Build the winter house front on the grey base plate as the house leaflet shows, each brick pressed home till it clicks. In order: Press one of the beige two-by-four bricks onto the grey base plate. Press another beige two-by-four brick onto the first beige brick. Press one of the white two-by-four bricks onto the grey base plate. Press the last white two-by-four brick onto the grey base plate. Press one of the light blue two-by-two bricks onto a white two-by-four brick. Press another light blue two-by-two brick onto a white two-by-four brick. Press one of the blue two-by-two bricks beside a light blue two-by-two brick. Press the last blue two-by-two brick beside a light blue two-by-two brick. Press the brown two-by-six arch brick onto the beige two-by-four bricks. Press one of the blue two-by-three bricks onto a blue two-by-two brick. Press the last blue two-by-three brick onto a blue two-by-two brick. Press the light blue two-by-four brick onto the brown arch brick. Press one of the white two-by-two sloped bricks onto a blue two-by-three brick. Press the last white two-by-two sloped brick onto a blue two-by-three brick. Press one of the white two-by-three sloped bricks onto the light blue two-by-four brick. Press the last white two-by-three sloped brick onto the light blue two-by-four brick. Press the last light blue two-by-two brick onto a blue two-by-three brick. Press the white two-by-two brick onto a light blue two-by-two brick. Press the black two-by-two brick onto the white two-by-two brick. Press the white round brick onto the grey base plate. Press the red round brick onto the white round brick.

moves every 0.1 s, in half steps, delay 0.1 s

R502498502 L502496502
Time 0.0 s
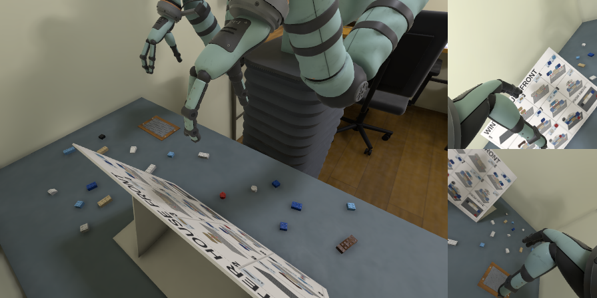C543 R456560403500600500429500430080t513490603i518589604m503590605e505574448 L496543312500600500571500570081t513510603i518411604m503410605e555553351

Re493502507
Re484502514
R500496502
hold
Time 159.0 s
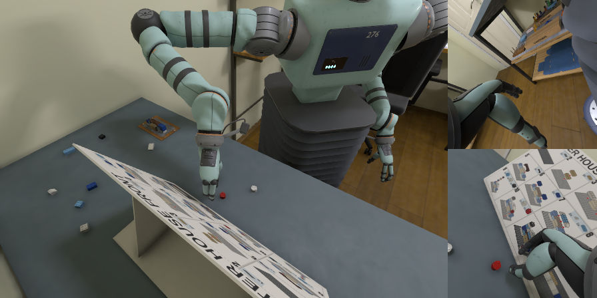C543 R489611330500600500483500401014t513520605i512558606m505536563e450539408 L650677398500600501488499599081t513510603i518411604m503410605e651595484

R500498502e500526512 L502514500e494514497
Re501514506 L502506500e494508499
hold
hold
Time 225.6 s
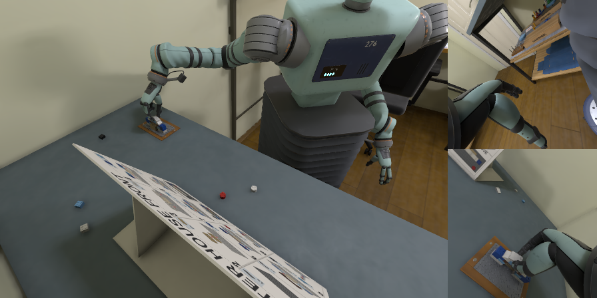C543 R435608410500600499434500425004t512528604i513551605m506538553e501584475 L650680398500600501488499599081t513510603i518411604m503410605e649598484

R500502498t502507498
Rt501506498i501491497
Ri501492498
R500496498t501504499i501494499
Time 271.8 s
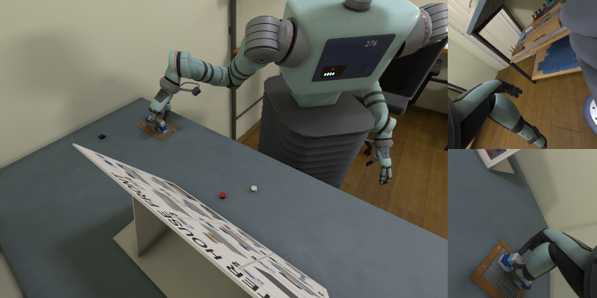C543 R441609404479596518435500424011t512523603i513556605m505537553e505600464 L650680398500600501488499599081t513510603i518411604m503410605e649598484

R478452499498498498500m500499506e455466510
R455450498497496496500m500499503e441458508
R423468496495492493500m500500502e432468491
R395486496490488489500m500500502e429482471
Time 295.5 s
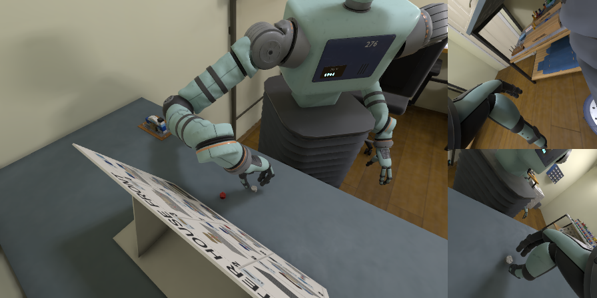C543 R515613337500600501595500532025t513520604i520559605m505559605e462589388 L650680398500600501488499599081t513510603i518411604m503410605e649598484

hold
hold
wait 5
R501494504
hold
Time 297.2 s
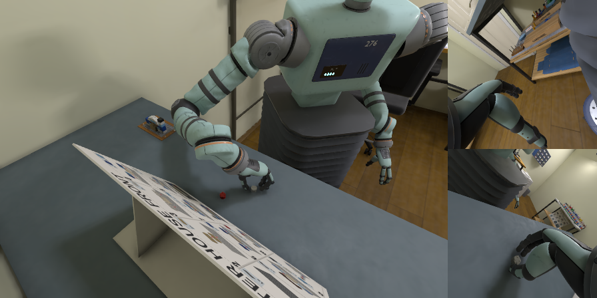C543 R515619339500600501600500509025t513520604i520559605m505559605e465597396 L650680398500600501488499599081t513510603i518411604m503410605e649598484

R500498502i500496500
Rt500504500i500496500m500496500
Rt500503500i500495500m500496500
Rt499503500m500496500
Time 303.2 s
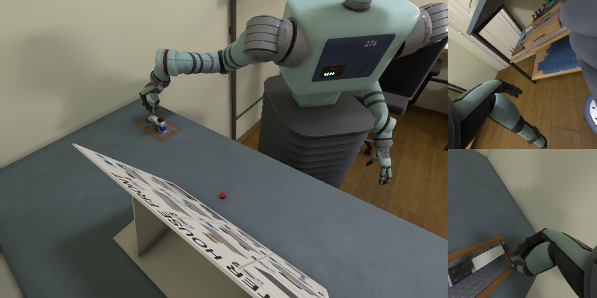C543 R430610423500600500406500534008t512528604i519548605m505550605e497587471 L650680398500600501488499599081t513510603i518411604m503410605e649598484

R500532500
R502524500
R502514500
R502508500
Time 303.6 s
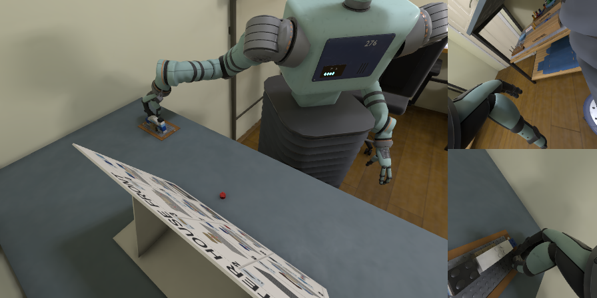C543 R429617423500600500407500537008t512528604i519548605m505550605e499591469 L650680398500600501488499599081t513510603i518411604m503410605e649598484

hold
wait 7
R500498498
R499498496
hold
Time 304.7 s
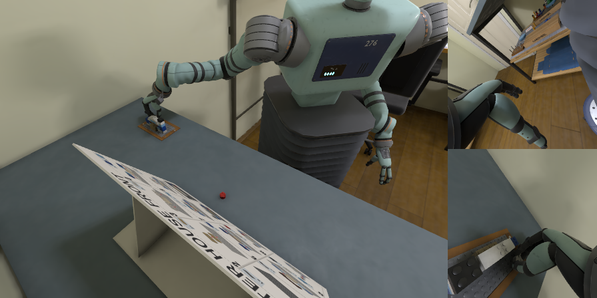C543 R430618423500600500407500537008t512528604i519548605m505550605e499592469 L650680398500600501488499599081t513510603i518411604m503410605e649598484

hold
hold
R501498496
R501498492500502500500
R503498494t500512496i500495498m500495498
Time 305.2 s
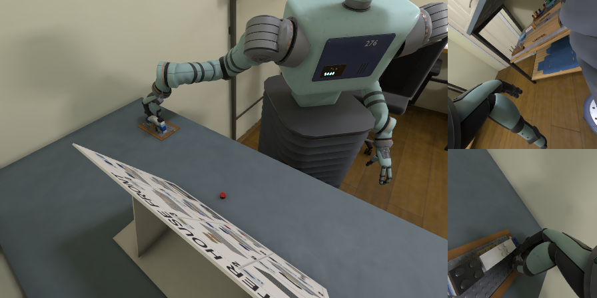C543 R429618422500600500407500537008t512528604i519548605m505550605e499592469 L650680398500600501488499599081t513510603i518411604m503410605e649598484

R506498497
R508498499
R508498497
R506498497
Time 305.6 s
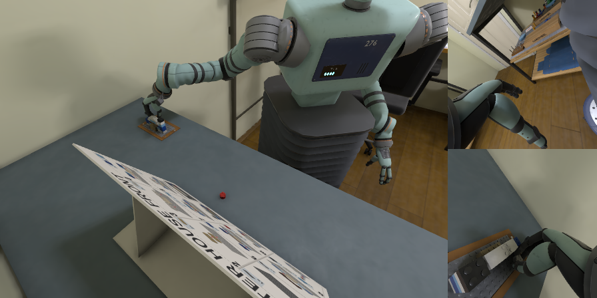C543 R430618422500600500407500538008t511529604i521548605m505551605e499592468 L650680398500600501488499599081t513510603i518411604m503410605e649598484

hold
hold
Rt502512496m500493498
hold
hold
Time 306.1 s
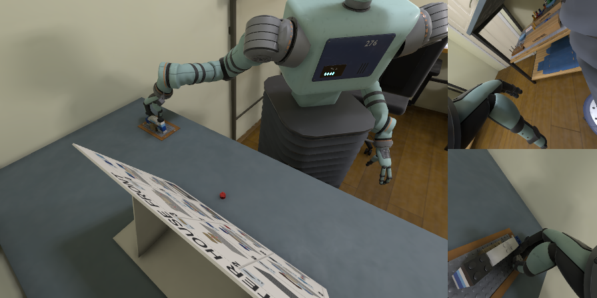C543 R431618422500600500407500538008t511529604i521547605m505551605e499593468 L650680398500600501488499599081t513510603i518411604m503410605e649598484

R499498504
R497498506
R493498505
R490498503
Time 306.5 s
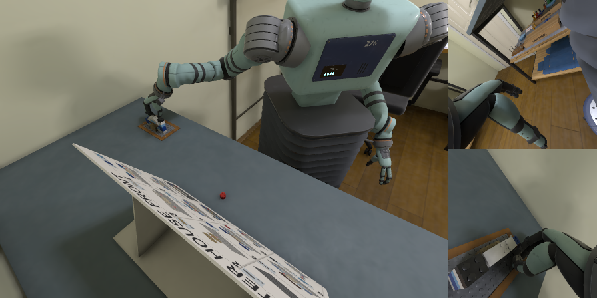C543 R430618422500600500407500538008t512529604i521548605m505551605e499592469 L650680398500600501488499599081t513510603i518411604m503410605e649598484

R496498499
R500498498
R502498498
R506498497t503513496i498497499
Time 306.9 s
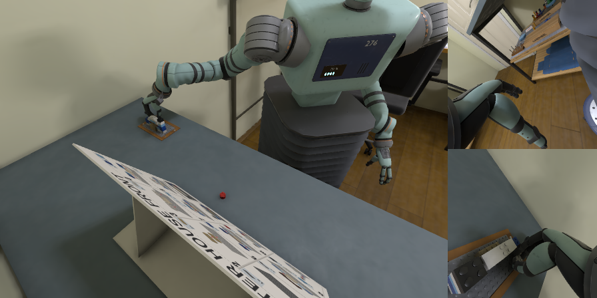C543 R430618422500600500407500538008t512528604i521547604m505550605e499592468 L650680398500600501488499599081t513510603i518411604m503410605e649598484

R505498495
R505498495
R506498497
Rt502511496i499494498m500492496
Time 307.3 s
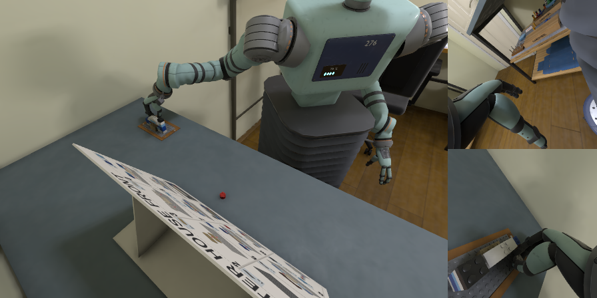C543 R430618422500600500408500538008t512530604i520549605m505552606e499592468 L650680398500600501488499599081t513510603i518411604m503410605e649598484

hold
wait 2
R500498498
R496496501t501507497i499495498m499493497
Rt500503499i500499499m500498499
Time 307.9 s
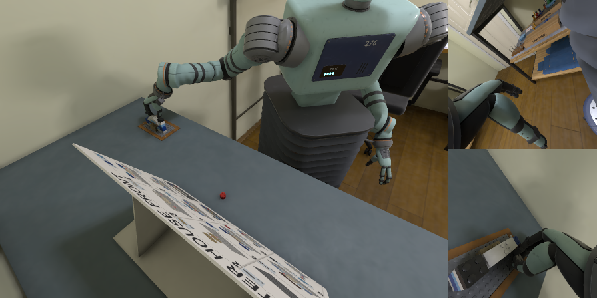C543 R430618422500600500407500538008t512529604i520548605m506551605e499592468 L650680398500600501488499599081t513510603i518411604m503410605e649598483

Rt500501500i500501500m500501500
Rt501500500i500502500m500502500
Rt500499500i500503501m500503501
Rt500498500i500503500m500503500
Rt500496500i500505500m500505500
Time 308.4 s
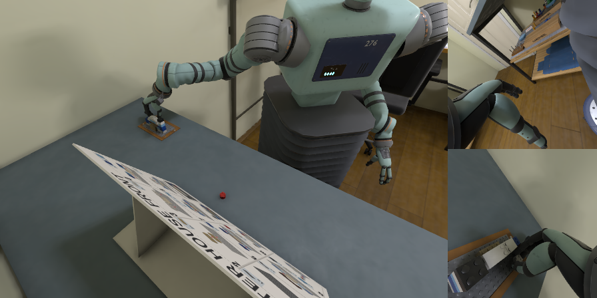C543 R430618422500600500407500538012t512527604i520550605m506553605e499592468 L650680398500600501488499599081t513510603i518411604m503410605e649598484

Rm500503500
Ri500504500
hold
Rt501499500
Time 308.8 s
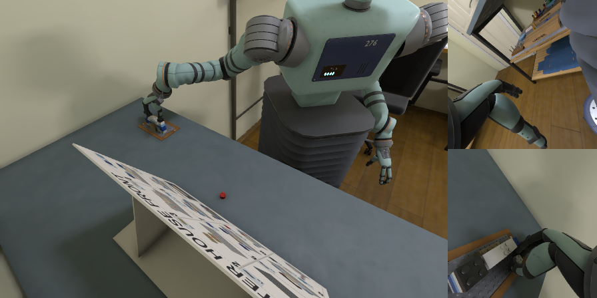C543 R430618422500600500407500538020t512524604i520555605m506557606e499592468 L650680398500600501488499599081t513510603i518411604m503410605e649598484

R502488500
R502480500500502502500
R500480500500516500500t500499500
R500484500500530500500
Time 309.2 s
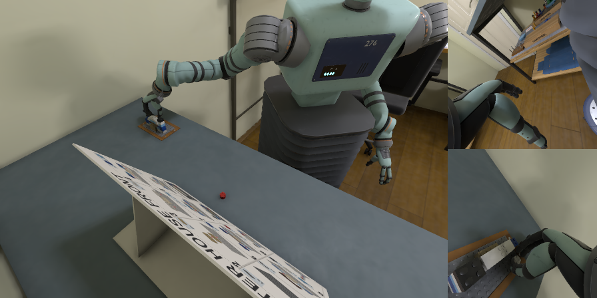C543 R430616422500600500408499538021t513523604i520556605m506557606e498591469 L650680398500600501488499599081t513510603i518411604m503410605e649598484

R500486498500536500500
R502486498500534500500
R500490498500520500500
R500494500
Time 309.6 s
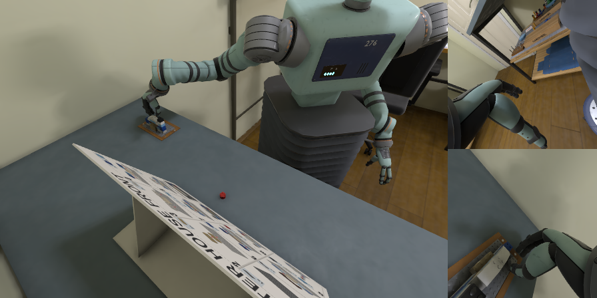C543 R430613422500600500420500560022t513522604i520556605m506557606e492591465 L650680398500600501488499599081t513510603i518411604m503410605e649598484

hold
R502496500
Ri500501500m500499500
Rt500496501i500505501m499496498
Rt500486502i498516502m499486488
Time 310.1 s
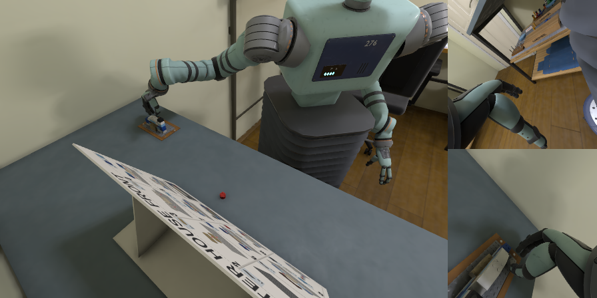C543 R430613422500600500421500562022t513522604i520556605m506557606e491591465 L650680398500600501488499599081t513510603i518411604m503410605e649598484

Rt500476501i497525501m499482474
Rt500472498i495526498m500484465
Rt500479497i495518496m501493470
Ri495509497m501500484
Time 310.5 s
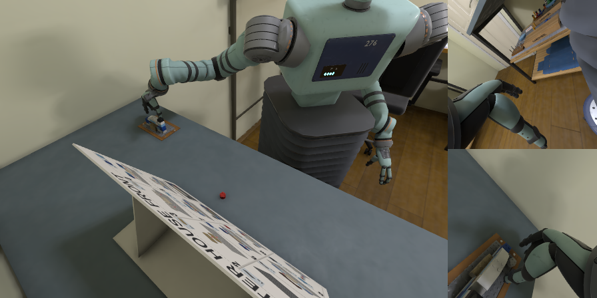C543 R430613422500600500421500562045t513502606i518580607m504538581e491591465 L650680398500600501488499599081t513510603i518411604m503410605e649598484

Rm500500493
Rm500499497
Rm500499498
Rt500509502i500490502
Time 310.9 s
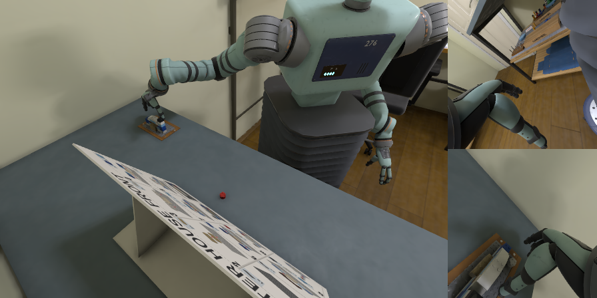C543 R430613422500600500421500562060t513490603i513589604m505537564e491591465 L650680398500600501488499599081t513510603i518411604m503410605e649598484

Rt500515502i500485502
Rt500516501i500484501
Rt500511500i500488500
Rt500509500i500489500
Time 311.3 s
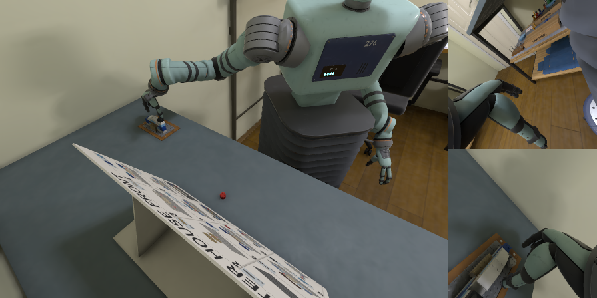C543 R430613422500600500421500562041t513502605i513576606m505537563e491591465 L650680398500600501488499599081t513510603i518411604m503410605e649598484

Rt500511500i500488500
Rt500512500i500488500
Rt500510500i500494500
Rt500499500
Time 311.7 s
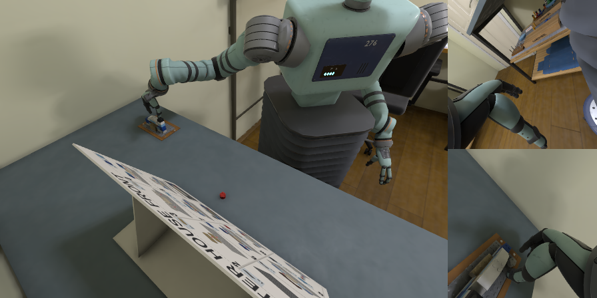C543 R430613422500600500421500562022t513514605i513562606m505537563e491591465 L650680398500600501488499599081t513510603i518411604m503410605e649598484

Rt501504499i501492499m500500499
Rt500503500i500498500m500500499
Rt500506499i500496499
Rt500502500i500502500m500500501
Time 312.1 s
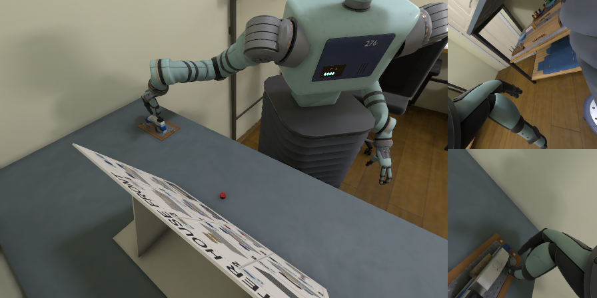C543 R430613422500600500421500562014t513519604i513555605m505537562e491591465 L650680398500600501488499599081t513510603i518411604m503410605e649598484

Ri500502500m500500501
hold
hold
R504502499t500501500i499500500
R506506501t500505499i500495499m500500498
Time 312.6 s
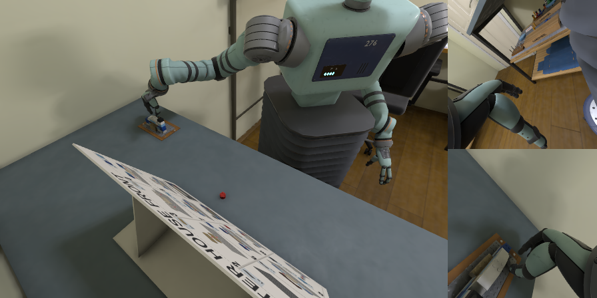C543 R430613422500600500421500562013t513521604i513557605m505537563e491591465 L650680398500600501488499599081t513510603i518411604m503410605e649598484

R506506501t500502500i500499500m500500499
R506506501m500500501
Rt500503499i500497499m500500499
Rt500501500i500499500m500500501
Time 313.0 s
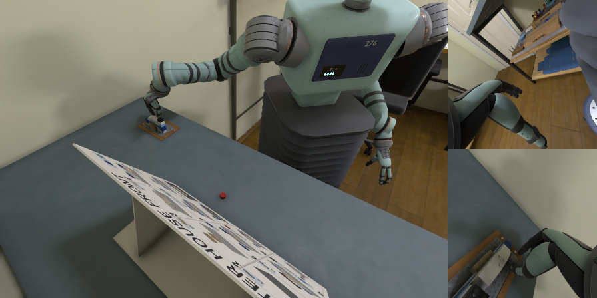C543 R431615423500600500421500562010t513524604i513556605m505537562e493592465 L650680398500600501488499599081t513510603i518411604m503410605e649598484

hold
Rt500503500i500497500m500500499
Rt500503501i500498501m500500501
Rt500503500i500497500
Rt500503500i500497500m500500501
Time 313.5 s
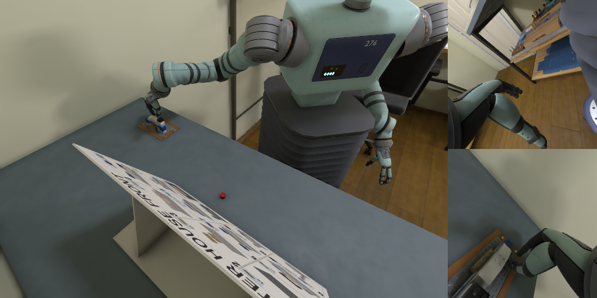C543 R431615423500600500421500562005t513527604i513553605m505536562e493592465 L650680398500600501488499599081t513510603i518411604m503410605e649598484

Rt499505500i500495500
hold
Rt500504500i501496500
Rt500505500i501495500
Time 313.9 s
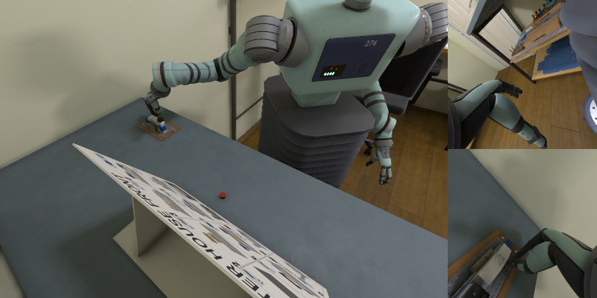C543 R431615423500600500421500562000t512531605i513548606m505536563e493592465 L650680398500600501488499599081t513510603i518411604m503410605e649598484

Rt500505500i500495500
Ri500495500
R502498500t501505498i501495498m500500499
R502500500t501508497i502491497m500500497
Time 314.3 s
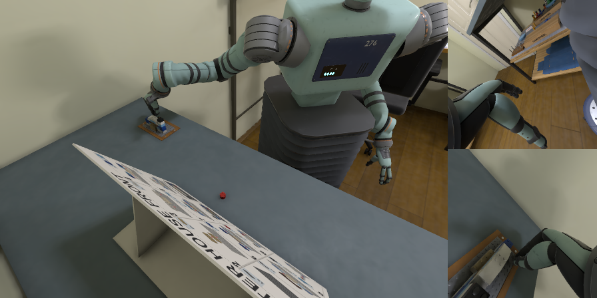C543 R431615423500600500421500562000t512535605i514545606m505536563e493592465 L650680398500600501488499599081t513510603i518411604m503410605e649598484

R500504500t501506498i501494498
R500510500m500500497
R498514500t501507498i501493498m500500498
R498520498m500500497
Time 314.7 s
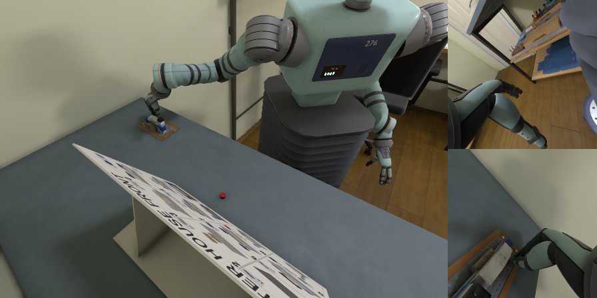C543 R431616423499600500421499562000t513534605i514543605m505537559e494593465 L650680398500600501488499599081t513510603i518411604m503410605e649598484

R498524498
Rt501511497i501495498m500500498
Ri501494498m500501498
hold
hold
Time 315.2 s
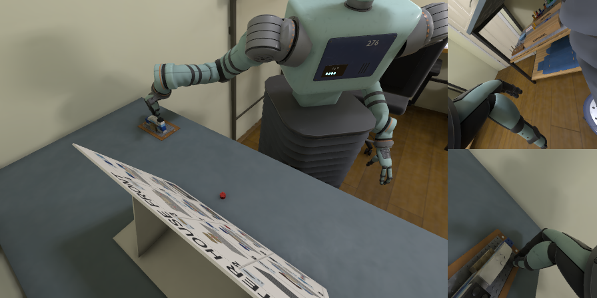C543 R431617423498600500421499562000t513533606i515540605m505537556e494593465 L650680398500600501488499599081t513510603i518411604m503410605e649598483

Ri500495498
hold
R497518496
R500510498
R502500498
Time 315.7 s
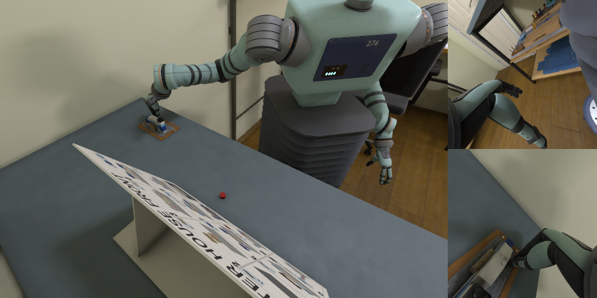C543 R431617423499600500421499562000t512532606i515540604m505538555e494593465 L650680398500600501488499599081t513510603i518411604m503410605e649598484

R502490498e497502496
R502476498t501513497i501493498
R502462498t501505499i500501500e479470511
R502454500t501503499i500501500m500499503e473442526
